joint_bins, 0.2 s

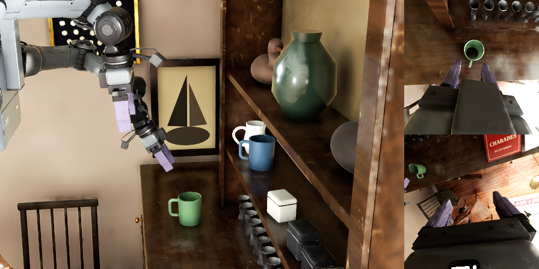R joints -18 135 47 124 -70 43 -14, 389 -241 511, 9 8 -99, -9 -99 -8, 94. L joints 81 60 -99 118 -52 -33 127, 514 250 204, 52 -9 -85, -18 -98 0, 48. Torso joints 683. Base. Camera 404 -1466 873, 12 94 -31, 99 -13 0

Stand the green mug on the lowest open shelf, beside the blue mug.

128 128 128 128 128 128 128 255 114 136 119 132 151 122 105 131 128 128 128 128
